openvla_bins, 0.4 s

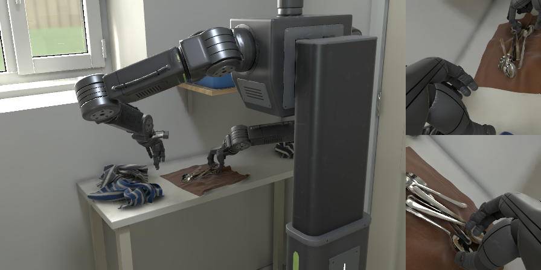R 48 124 1641, -9 88 46, -56 -43 71, 30, tips 13 18 104, 20 60 105, 5 60 105, -8 34 56, -18 33 50. L -148 93 1482, 13 93 34, -13 36 -92, 50, tips 12 -8 104, 18 -70 105, 3 -71 105, -10 -72 102, -23 -73 92. Base. Camera 1420, -3 -96 -29

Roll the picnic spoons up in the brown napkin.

129 136 131 128 128 128 95 128 128 128 128 128 128 128 128 128 128 128 128 128 128 128 128 128 128 128 128 128 159 128 128 128 128 128 128 128 128 128 128 128 128 128 128 128 128 128 128
